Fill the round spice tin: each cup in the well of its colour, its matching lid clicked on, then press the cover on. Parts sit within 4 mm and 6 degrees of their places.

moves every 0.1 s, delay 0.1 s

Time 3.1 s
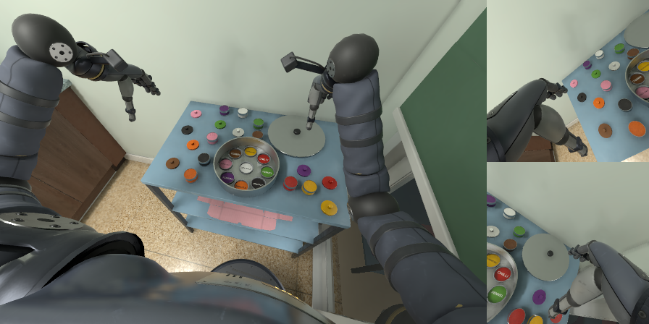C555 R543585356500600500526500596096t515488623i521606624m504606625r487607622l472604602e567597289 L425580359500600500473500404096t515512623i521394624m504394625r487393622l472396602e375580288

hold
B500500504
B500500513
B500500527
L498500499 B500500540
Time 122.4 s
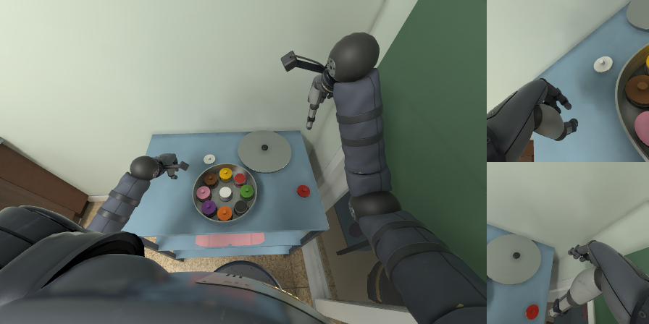C555 R543585356500600500526500596096t515488623i521606624m504606625r487607622l472604602e568596289 L422657351500600500509500400010t515471624i516434625m506457574r490460566l478461560e396617251

L452507529t499500500i500502500m500499500r500499500l501500500
L451508529t501492498i501507498m500500499r500499499l500500499
L453509528t500504501i499495501m500500501r500500501l500500501
L462511522t500504501i499497501m500500501
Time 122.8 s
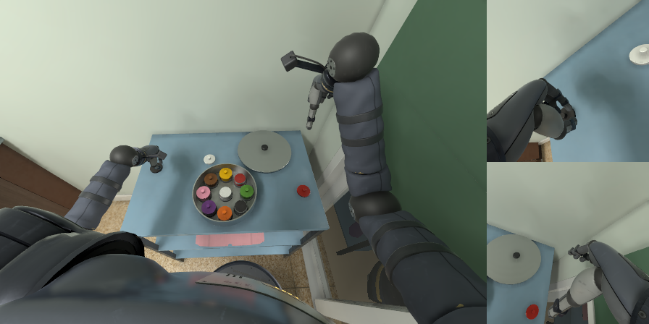C555 R543585356500600500526500596096t515488623i521606624m504606625r487607622l472604602e568596289 L401660363500600500509500400002t516465623i516440624m506457573r490460565l479461559e389611259

L473511515
L486507507
hold
L501500500500500500500
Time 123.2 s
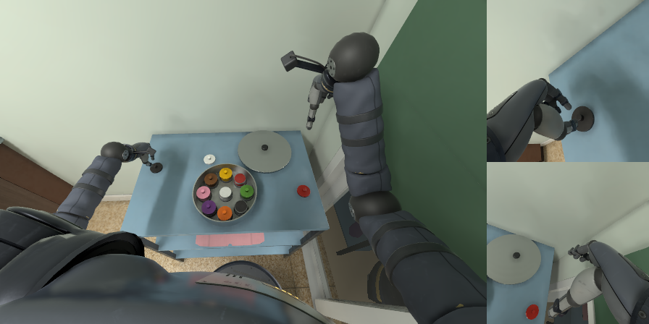C555 R543585356500600500526500596096t515488623i521606624m504606625r487607622l472604602e568596289 L393663367500600500509500400010t515471624i515436625m506457574r490460566l479461560e388609263

hold
hold
L501509500
L501517500
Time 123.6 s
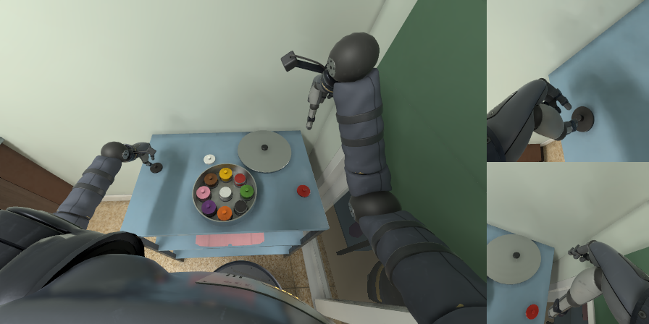C555 R543585356500600500526500596096t515488623i521606624m504606625r487607622l472604602e568596289 L394664367500600500509500400010t515471624i515436625m506457574r490460566l479461560e389610263

L501519500
L500516500t500495500i500504500
L500511499i500505500
L500506499t500495500
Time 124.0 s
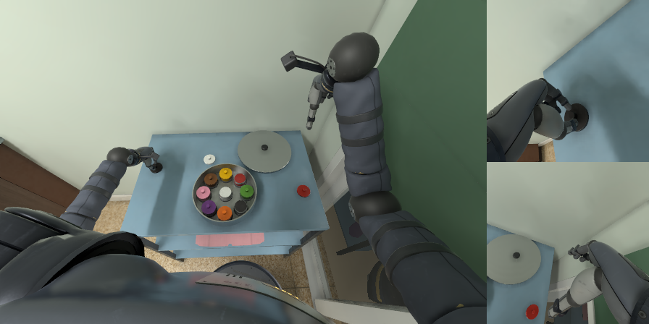C555 R543585356500600500526500596096t515488623i521606624m504606625r487607622l472604602e568596289 L394671367500600500509500400005t515468624i515438625m506457574r490460566l479461560e391612264

Lt500495500i501505500
Lt500499500i500502500
Lt501489496i502512496m500500498r500500498l500500498
Lt502478491i504522490m500500497r500500497
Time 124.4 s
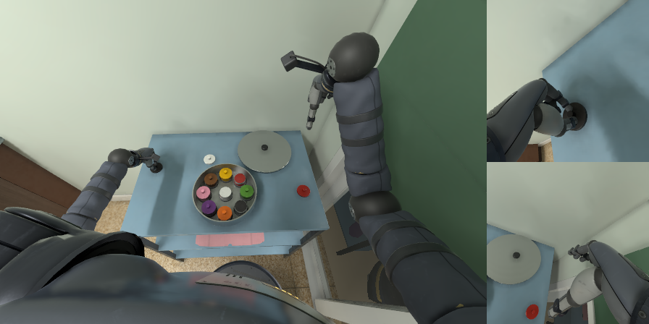C554 R543585356500600500526500596096t515488623i521606624m504606625r487607622l472604602e568596289 L394672367500600500509500400002t515466625i516441626m506457574r490460566l479461560e391612264

Lt504470486i506529485m500500497l501500497
Li505527486m500500497r500500497l501499497
L501497500t503477491i503521491m500500497r500500497
L505486498t502486495i502513495m500500497l501500498
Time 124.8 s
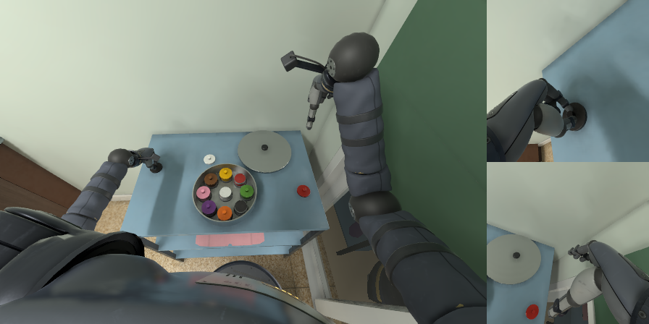C555 R543585356500600500526500596096t515488623i521606624m504606625r487607622l472604602e568596289 L394672367500600500509500400000t515464624i516442625m506456570r491460562l479460556e391612264

L510473495t501487496i502512496m500500497r500500497l500500498
L523469488m500500497l500500498
L536471482500501500500t502485495i503515495m500500497r500500497l500500498
L544479478t502482493i503518493m500500497l500499498
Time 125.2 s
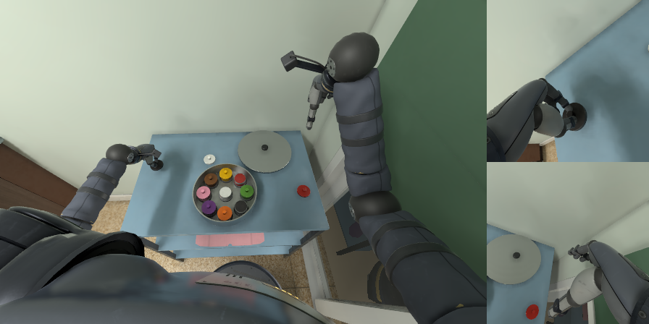C555 R543585356500600500526500596096t515488623i521606624m504606625r487607622l472604602e568596289 L403660362500600500508500400001t515465624i516441625m506456566r491460559l479460554e390612259

L547486477500501500500t503479492i504521491m500500497r499499498
L549493476t503476490i504523489
L549496476499502500500t503474489i502526487m500499498l500499499
L549498475t507472487i498528485r500499499
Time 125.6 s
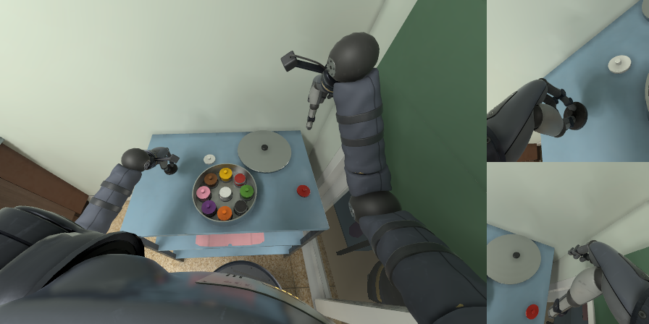C555 R543585356500600500526500596096t515488623i521606624m504606625r487607622l472604602e568596289 L423656353500600500506500400000t510463623i519443625m506456563r490459557l479459552e396617253

L548497475t511472487i503528486l500499499
L549497476500501499500t513472487i504527486r500498499
L549498476500502499500
L549498476500502500500
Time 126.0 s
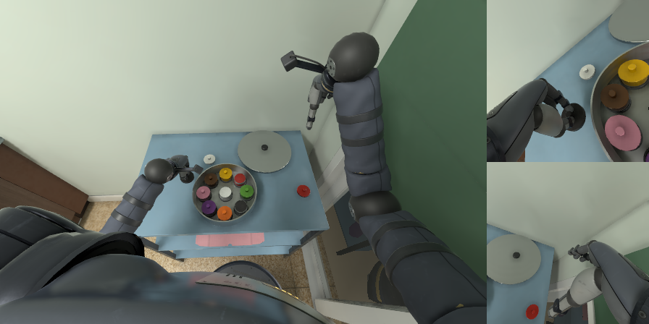C555 R543585356500600500526500596096t515488623i521606624m504606625r487607622l472604602e568596289 L444655342500600500505500400000t512464624i516442625m506455563r490458556l478458551e406622249

L549497476
L549497476500501500500t506474488i504524488
L548498475t503471487i505527487
L548498475500502500500e527507494
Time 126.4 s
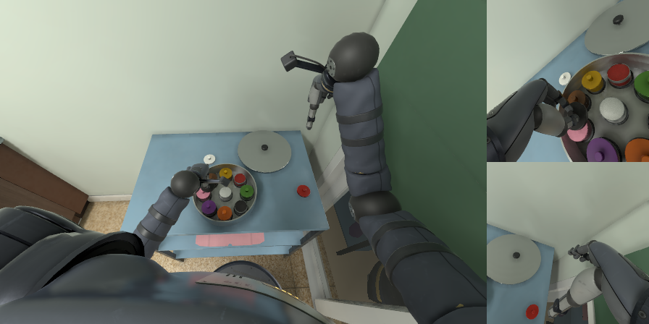C555 R543585356500600500526500596096t515488623i521606624m504606625r487607622l472604602e568596289 L465654332500600500503500400000t520464624i517442625m507455563r490457556l478458551e419627244

L549498476t500475489i504525488e518505503
L549499476t500472487i505528486e512504511
L547501477499501499500e509503518
L538504481499502499500t499472487e506502517
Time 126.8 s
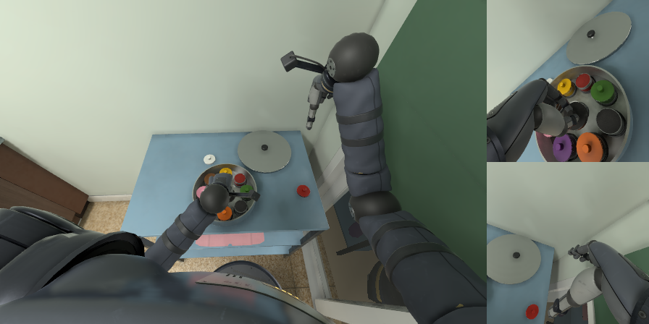C555 R543585356500600500526500596096t515488623i521606624m504606625r487607622l472604602e568596289 L486654322500600500501500400000t520463624i516442625m507455563r490457556l478458551e426629248

L527507486e507502509
L514506492
Lt498476489i505526488
L500500500t497484494i503518493r500499499l500500499
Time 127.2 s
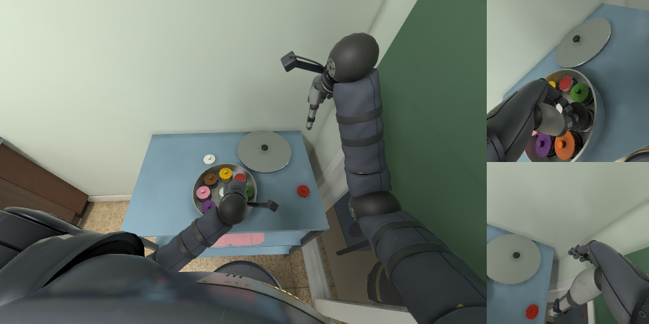C554 R543585356500600500526500596096t515488623i521606624m504606625r487607622l472604602e567596289 L493656318500600500500500400000t520463624i516442625m507455563r490457556l478458551e428630250

Lt496489496i502513495
hold
hold
L500508499t500487496
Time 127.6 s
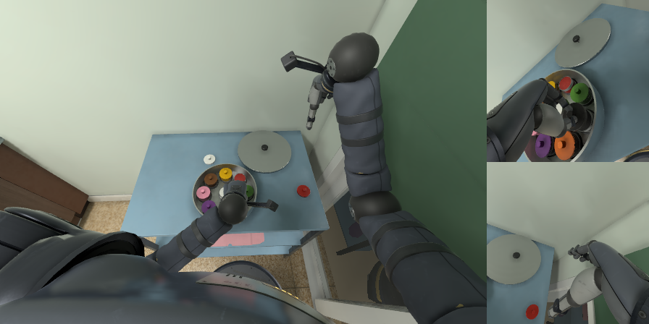C555 R543585356500600500526500596096t515488623i521606624m504606625r487607622l472604602e568596289 L493656318500600500500500400002t515465624i516442625m507455563r490457555l478458550e428630250

L500516498
L500518498
L500516499
L500514500
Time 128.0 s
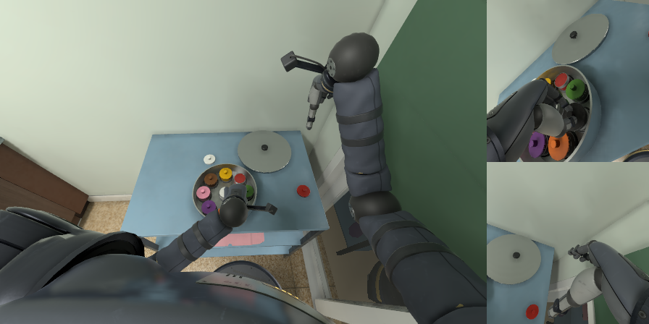C555 R543585356500600500526500596096t515488623i521606624m504606625r487607622l472604602e568596289 L493662318500600500500500400002t515465624i516442625m507455563r490457555l478458550e427629249

L499512500t501490497i501510497
L500511500t500496499i500503499
L499515500500500501500t500501500i500499500
L499515500t501502500i500497500
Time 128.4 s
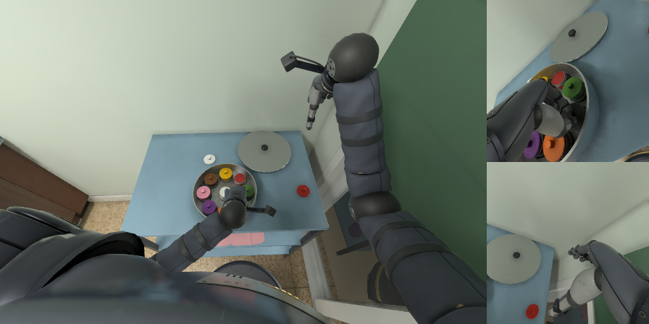C554 R543585357500600500526500596096t515488623i521606624m504606625r487607622l472604602e568596290 L493665319501600501500501400002t515466624i516442625m507455563r490457555l478458550e426629249

Lt500504500i499496500
Lt500505501i499495501
Lt501510501i499490501m500501505r500502504l501502502
Lt501511502i499488502m500501504r500501503l501502505
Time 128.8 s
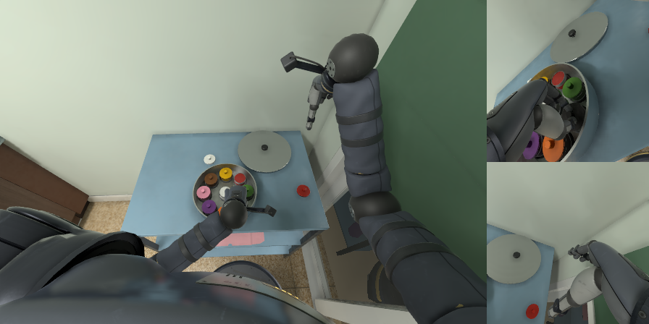C554 R543585357500600500526500596096t515488623i521606624m504606625r487607622l472604602e568596290 L493665319501600501500501400003t515466623i516441624m507455563r490457556l478459551e426629249

Lt501513502i499486502m500501508r500502507l501503505
L499511499t501514503i499485502m500500505r500501503l500501506
L499502499t501515503i498484502m500500503r500503504
L500491499t501516503i498484502m500500502r500502503
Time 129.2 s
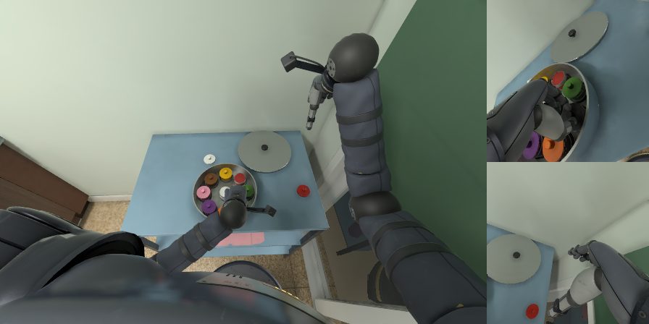C554 R543585357500600500526500596096t515488623i521606624m504606625r487607622l472604602e568596290 L493664318501600501500501400012t516471623i516432624m507456571r490459562l478461557e426629249

L508481502t500513502i498489502m500500502r500501503l501500502e506501513
L518474506500502500500t499497500i500499500m500500503r500499503e509501531
L533481510500507500500t500481497i502514498m500500501r500499501l501500500e514500546
L546490514500512500500t500491499i501506499m500500502r500499501l500500501e524500545
